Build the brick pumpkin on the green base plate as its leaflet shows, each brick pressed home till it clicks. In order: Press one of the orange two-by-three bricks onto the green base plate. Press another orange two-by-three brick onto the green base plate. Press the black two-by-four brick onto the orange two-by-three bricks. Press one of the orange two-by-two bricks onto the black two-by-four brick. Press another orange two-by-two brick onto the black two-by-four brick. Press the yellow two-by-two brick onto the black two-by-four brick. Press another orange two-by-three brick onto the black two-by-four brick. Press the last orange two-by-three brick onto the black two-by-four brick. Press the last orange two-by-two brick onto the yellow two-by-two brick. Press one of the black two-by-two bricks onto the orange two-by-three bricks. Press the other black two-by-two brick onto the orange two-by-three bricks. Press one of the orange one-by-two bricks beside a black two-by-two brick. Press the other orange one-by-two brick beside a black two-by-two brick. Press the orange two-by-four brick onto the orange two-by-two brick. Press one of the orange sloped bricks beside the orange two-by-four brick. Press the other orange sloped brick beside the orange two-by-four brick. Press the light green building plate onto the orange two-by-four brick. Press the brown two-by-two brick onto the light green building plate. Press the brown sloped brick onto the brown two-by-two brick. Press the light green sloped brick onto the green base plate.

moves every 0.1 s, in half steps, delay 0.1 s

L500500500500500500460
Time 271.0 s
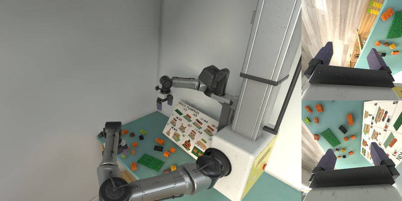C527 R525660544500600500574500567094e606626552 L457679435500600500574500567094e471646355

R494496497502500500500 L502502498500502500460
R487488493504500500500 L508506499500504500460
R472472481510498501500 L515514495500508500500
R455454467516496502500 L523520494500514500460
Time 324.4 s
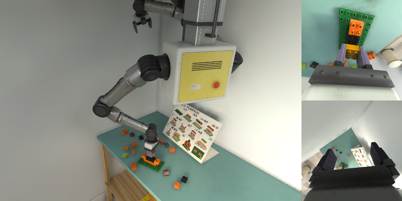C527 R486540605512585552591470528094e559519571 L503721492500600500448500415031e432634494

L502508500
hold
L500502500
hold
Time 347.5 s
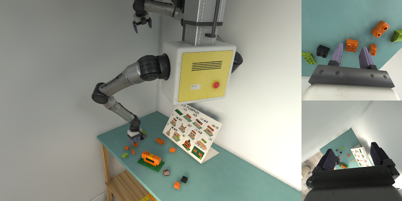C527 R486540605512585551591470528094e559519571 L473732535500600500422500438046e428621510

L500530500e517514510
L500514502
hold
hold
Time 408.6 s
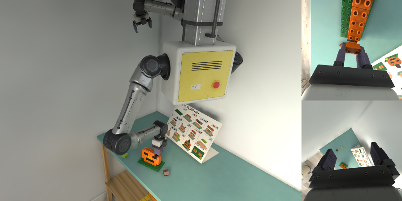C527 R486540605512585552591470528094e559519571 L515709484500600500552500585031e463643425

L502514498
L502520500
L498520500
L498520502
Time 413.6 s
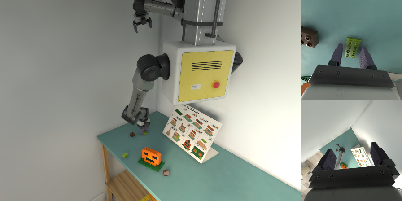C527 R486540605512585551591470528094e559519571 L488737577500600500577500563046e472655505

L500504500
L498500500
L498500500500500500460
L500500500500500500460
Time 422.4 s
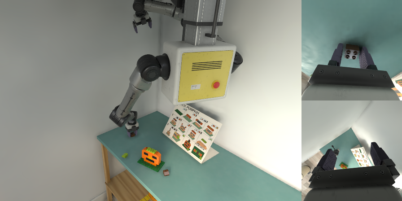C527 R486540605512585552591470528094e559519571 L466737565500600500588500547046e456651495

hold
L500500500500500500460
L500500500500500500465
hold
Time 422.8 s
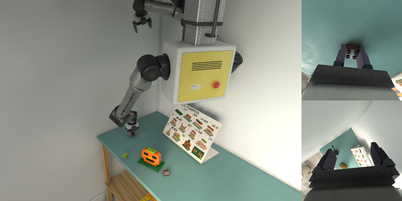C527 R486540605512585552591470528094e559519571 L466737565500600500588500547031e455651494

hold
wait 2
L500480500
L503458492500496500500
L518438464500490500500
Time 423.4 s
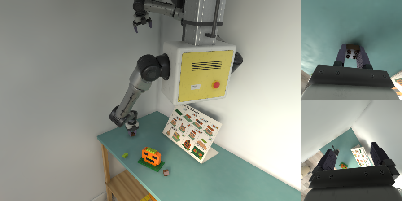C527 R486540605512585552591470528094e559519571 L466735565500600500588500547031e455651494

L537430429498486500500
L554438397498480500500
L560448383500476500500
L564456376500474498500
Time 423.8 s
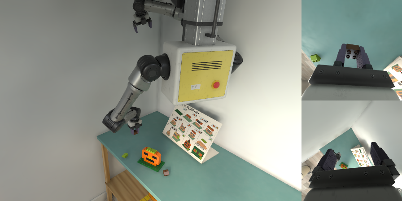C527 R486540605512585552591470528094e559519571 L473722550499600500582500557031e449650479

L566456376500472498500e498490395
L564458378498470500500e504486398
L564458376498470500500e512484399
L566456376500472500500e518480397
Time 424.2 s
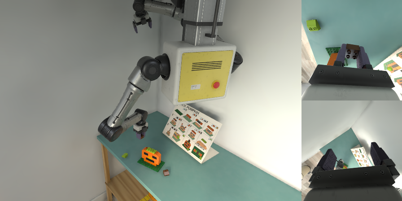C527 R486540605512585551591470528094e559519571 L486713525500600500569500572031e449649457

L566456376500474500500e520474399
L564458380500478500500e521470404
L559464387500482500500e523468412
L542486418500488500500
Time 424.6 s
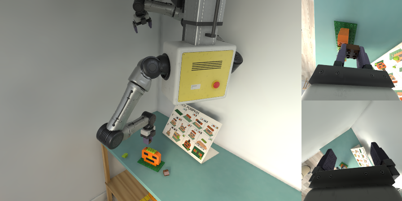C527 R486540605512585551591470528094e559519571 L499704500500600500556500583031e452644437

L525510452498492500500
L510522485
L505520494
L500514498
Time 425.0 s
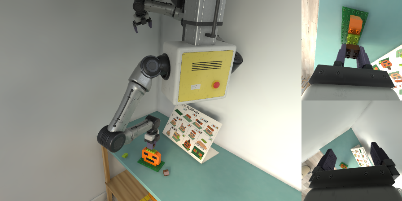C527 R486540605512585551591470528094e559519571 L503705491500600500552501585031e456641428

L500508500
hold
hold
hold
L500506500
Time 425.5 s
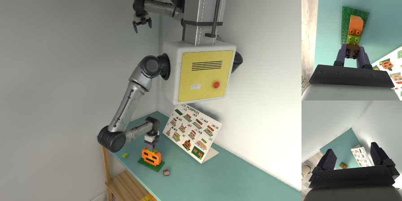C527 R486540605512585552591470528094e559519571 L504707491500600500552500585031e456641428

L500514500
L502516500
L502514502
L500514500
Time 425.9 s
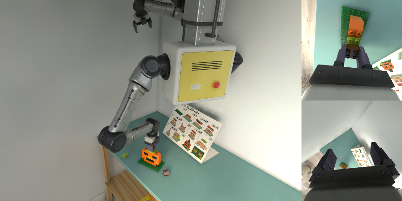C527 R486540605512585552591470528094e559519571 L504709491500600500552500585031e457641428

L500514500
L500514500
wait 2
L500504500500500500512
L500500500500500500515
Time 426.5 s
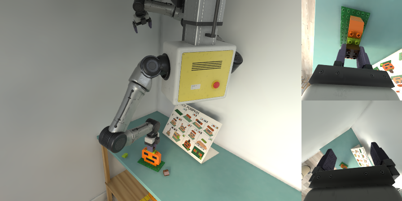C527 R486540605512585551591470528094e559519571 L504710491500600500552500585031e457642428

hold
hold
hold
hold
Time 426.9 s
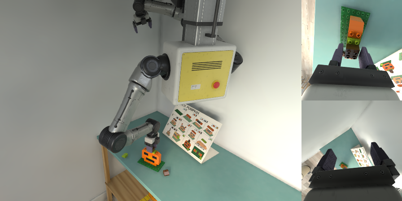C527 R486540605512585551591470528094e559519571 L504710491500600500552500585046e457642428

hold
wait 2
L500480500
L502458496500504500500
L520434478500516500500
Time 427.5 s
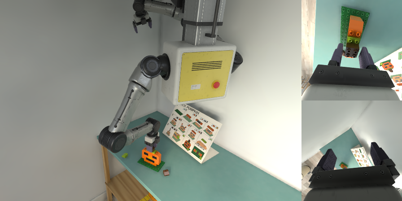C527 R486540605512585552591470528094e559519571 L504708491500600500552500585046e457642428

L545428454500532500500e492484483
L573452427500546500500e504488478
L587494412500554500500e520496478
L584548418500560500500e527508489
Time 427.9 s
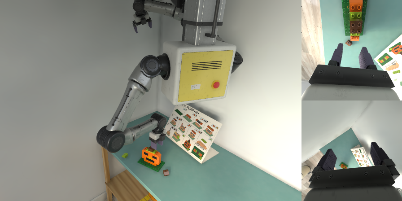C527 R486540605512585552591470528094e559519571 L514696481500600500571500570046e456639425

L569590434500560500500e525520508
L542616458500554500500
L524622476500546498500
L509598491498532498500
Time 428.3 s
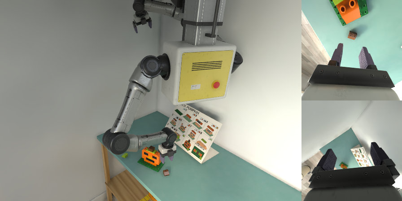C527 R486540605512585551591470528094e559519571 L526715468499600500593500537046e461642425

L502566498498516500500
L500532500500506500500
hold
hold
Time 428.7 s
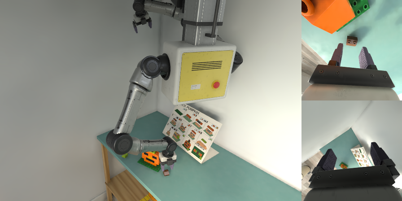C527 R486540605512585552591470528094e559519571 L527727468500600500597500526046e464646430

hold
L500510502
L500522502500498500500
L500538502
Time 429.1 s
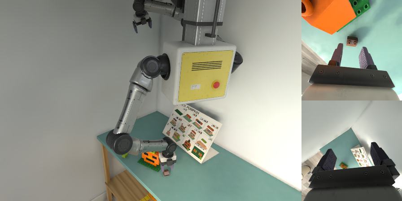C527 R486540605512585551591470528094e559519571 L527728468500600500597500526046e464646430

L500548502e510514517
L500544502
L500530502
L500514498
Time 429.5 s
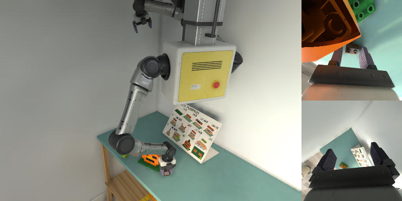C527 R486540605512585552591470528094e559519571 L527737468500600500596500527046e466649432

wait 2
L500500502500500500460
L500500500500500500460
L500500500500500500460
hold
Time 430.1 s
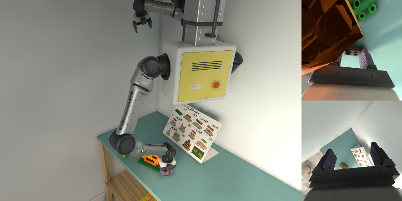C527 R486540605512585552591470528094e559519571 L527738468500600500596500527046e467649433

L500500500500500500461
hold
hold
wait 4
L500482500500498500500
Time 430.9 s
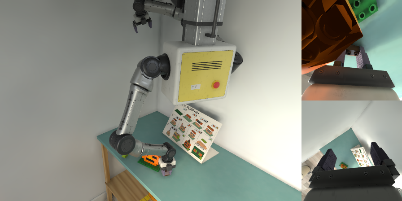C527 R486540605512585551591470528094e559519571 L527738468500600500596500527031e467649433

L498462502500494500500
L494428503500480500500
L487402511500466500500e477470468
L474386524500454500500e473468467
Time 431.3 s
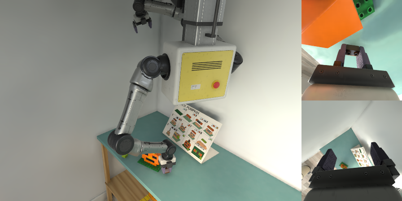C527 R486540605512585552591470528094e559519571 L527730469500600500595500532031e465647430

L458390540500446500500e475470471
L442404557500440500500e476476482
L429420569500440502500e476484498
L422436579500448502500
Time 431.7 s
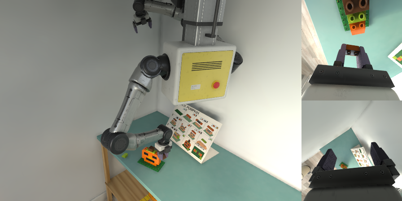C527 R486540605512585551591470528094e559519571 L519708476501600500577499564031e459640424

L424450575500458500500
L447482553500472500500
L469510529500484502500
L491522511
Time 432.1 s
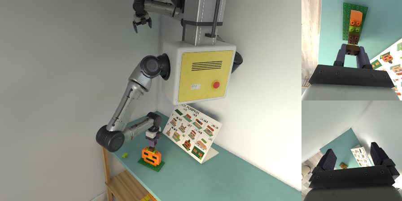C527 R486540605512585552591470528094e559519571 L505698490500600500554500584031e454639427

L498518504
L498512500
L500508500
hold
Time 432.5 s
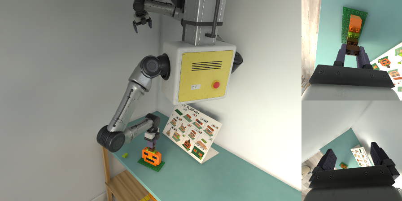C527 R486540605512585552591470528094e559519571 L503702491500600500552500585031e455640427

hold
hold
L500508500
L500514500
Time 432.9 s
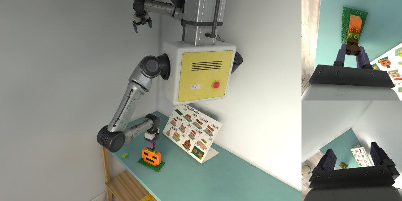C527 R486540605512585551591470528094e559519571 L504702491500600500552500585031e455640428

L500516500
L500514500
L500514500
L500514500
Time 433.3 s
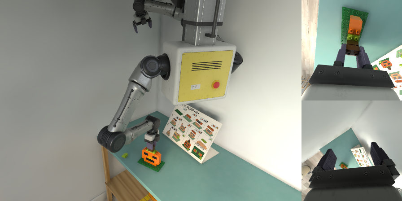C527 R486540605512585551591470528094e559519571 L504705491500600500552500585031e456641428

L500514500
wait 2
L500504500500500500511
L500500500500500500515
hold
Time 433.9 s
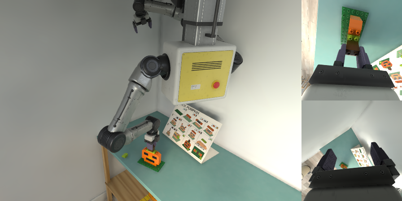C527 R486540605512585551591470528094e559519571 L504706491500600500552500585031e456641428

hold
hold
hold
hold
L502482500
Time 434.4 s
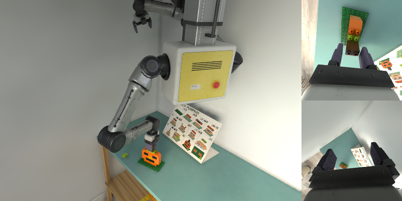C527 R486540605512585551591470528094e559519571 L504706491500600500552500585046e456641428

L498462502e486492501
L477436508500500498500e465480505
L450426515498500496500e445470511
L417444526496500496500e424458519
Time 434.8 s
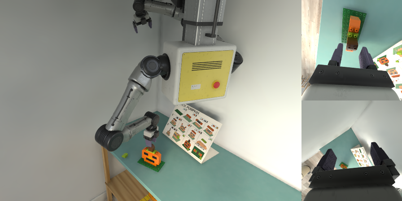C527 R486540605512585552591470528094e559519571 L501696492501600500552500585046e453639428

L390476536495500493500
L375498542495498491500
L373508542495498491500
L382526539495498491500
